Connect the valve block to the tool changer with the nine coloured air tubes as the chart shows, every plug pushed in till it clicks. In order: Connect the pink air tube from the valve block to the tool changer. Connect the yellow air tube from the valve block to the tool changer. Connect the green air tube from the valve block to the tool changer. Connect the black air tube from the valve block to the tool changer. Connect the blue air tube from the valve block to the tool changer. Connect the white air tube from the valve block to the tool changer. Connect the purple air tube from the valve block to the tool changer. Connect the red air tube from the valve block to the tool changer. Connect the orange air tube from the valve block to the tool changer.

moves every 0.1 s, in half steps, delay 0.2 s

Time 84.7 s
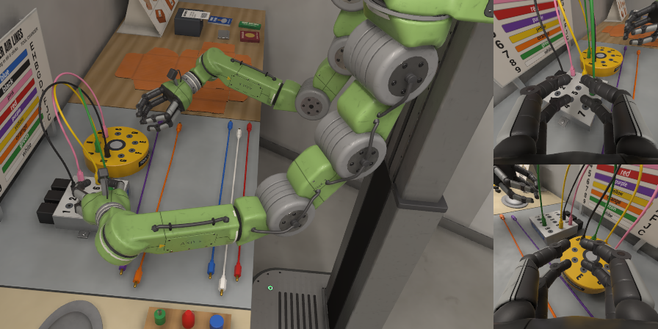C540 R447680503436543436425484564014t518485646i518515646m482516646r482485646e560662518 L431679431461539583592512537014t518515646i518485646m482485646r482516646e528655404

R548508525527476488500 L548506495476532500500
R548510523527476488500e488500507 L552506497474532500500
R550510525527478488500e492500507 L556508496472530500500
R552508525527480488500e494500504 L558508496472528502500
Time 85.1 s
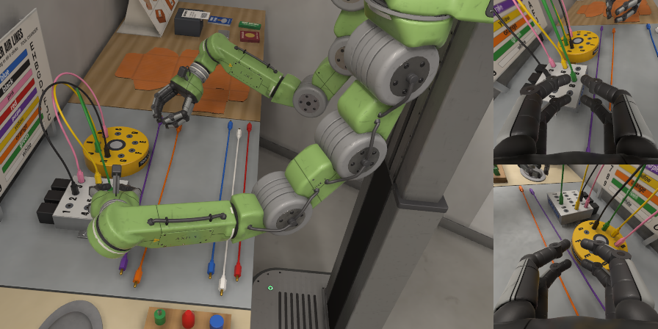C540 R458682508451559436414480547014t518485646i518515646m482516646r482485646e558661519 L441681430480554581598516513014t518515646i518485646m482485646r482516646e527653404

R554508525527480488500 L562508496470528502500
R556510524529482488500 L566510498468526502500e525508516
R556510524529484488500 L570510498466522502500e535514520
R558510524529484486500 L576512497466518502500
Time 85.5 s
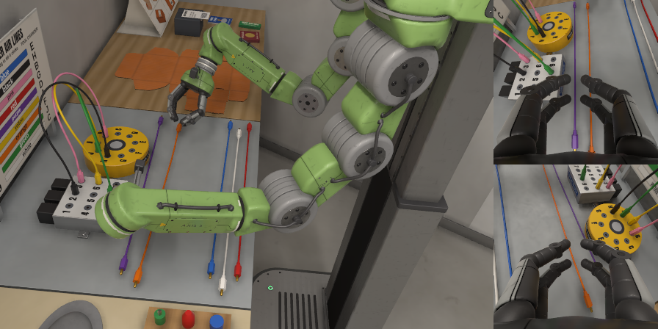C540 R469685514464575444407479531014t518485646i518515646m482516646r482485646e559661519 L454684428493571570598519491014t518515646i518485646m482485646r482516646e532654407

R558512526531486486500 L578514497464512502500
R558512526531486486500 L580514497462506500500
R560512524531488486500e506498496 L582514497462502500500e578496527
R562512524531490486500 L582514497462498498500e584490523
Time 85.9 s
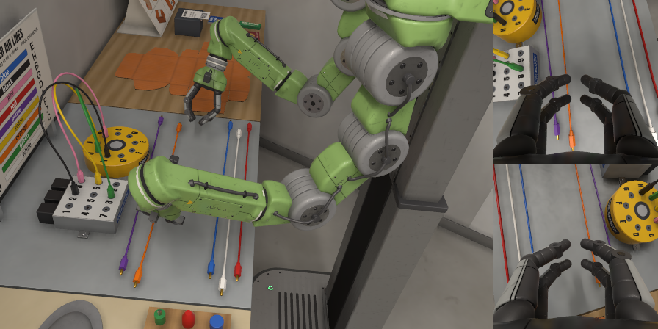C540 R482687520476588459403482518014t518485646i518515646m482516646r482485646e563660517 L471687427496587550596516479014t518515646i518485646m482485646r482516646e545657412

R562516526531492486500e516500493 L580514497462492496500e583490519
R562518524531494484500 L576516497464488496500e579492511
R558524522533494484500 L570524498466484494500
R551530521531494482500 L562530496467484492500
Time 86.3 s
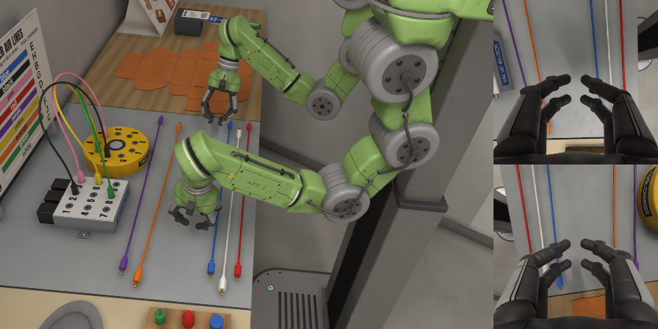C540 R495691526487597479401489509014t518485646i518515646m482516646r482485646e569661514 L487691425495597524598509481014t518515646i518485646m482485646r482516646e563655416

R533536514525496484500 L542536497473486492500
R514538505519498489500 L518536499480488493500
R504528500514498493500 L504526502488492495500
R500514500 L500514502494496496500
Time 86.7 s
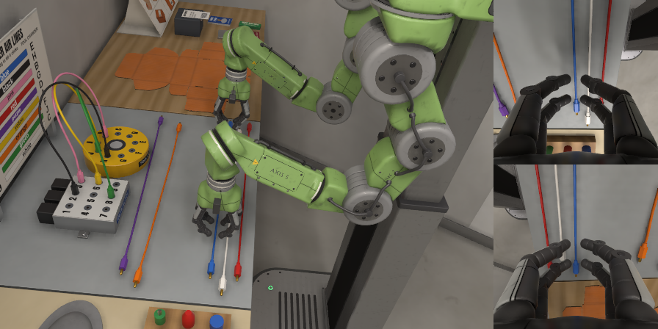C540 R503698530498600497400498504014t518485646i518515646m482516646r482485646e573662513 L497698424499600503600501490014t518515646i518485646m482485646r482516646e571656415

R500504500502500498500
hold
hold
Re512476497
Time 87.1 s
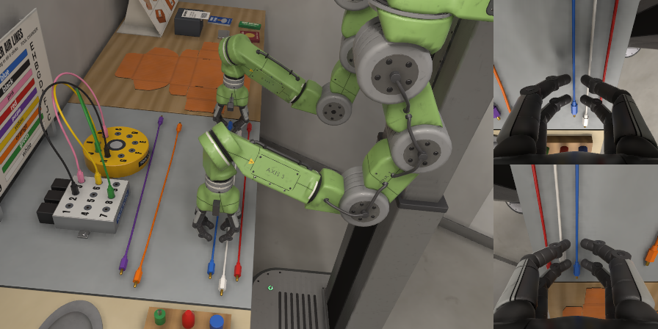C540 R502700530500600500400500504014t518485646i518515646m482516646r482485646e573663513 L496700424500600500600500492014t518515646i518485646m482485646r482516646e570656415

hold
hold
R500520506500502500500 L497522484500496500500
R499540512500504500500 L492544470500494500500
R499542508 L494546476
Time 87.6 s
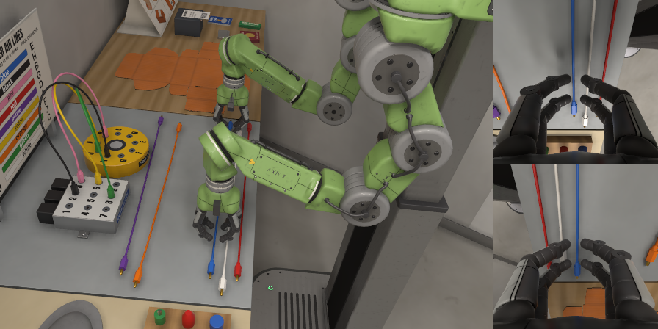C540 R502700530500600500400500504014t518485646i518515646m482516646r482485646e573663513 L496700424500600500600500492014t518515646i518485646m482485646r482516646e570657415

R500532504t500502500i500498500m500498500r500502500 L497532492t500498500i500502500m500501500r500498500
R502520500500500502500t500504500i500496500m500496500r500504500 L500518500t500496500i500504500m500504500r500496500
R502510500t500505500i500496500 L502510500
R504506500t500504500i500496500m500496500r500503501 Lt500496501i500504501r500496501
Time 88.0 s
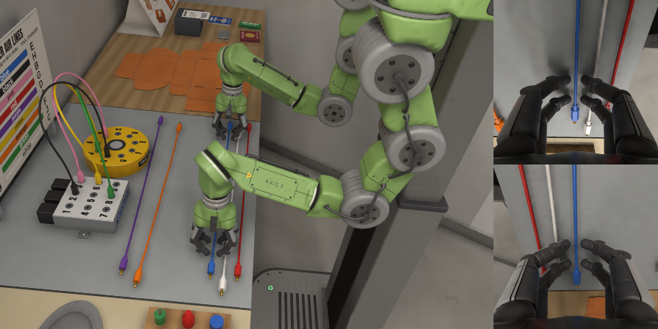C540 R502708532500600500400500506012t518486646i518514646m482515646r482487646e574664513 L495709420501600500600499495012t518514646i518486646m482486646r482515646e570659415

Rt500504500i500496500m500496500r500503501 Lt500496501i500504501m500504501r500496501
Rt500504500i500496500m500496500r500503500 L502508500500500500500t500496500i500504500r500496500
Rt500504500i500496500m500496500r500504500 Lt500494500i500505500m500504500r500495500
Rt500504500i500496500m500495500r500505500 Lt500494500i500506500m500505500r500495500
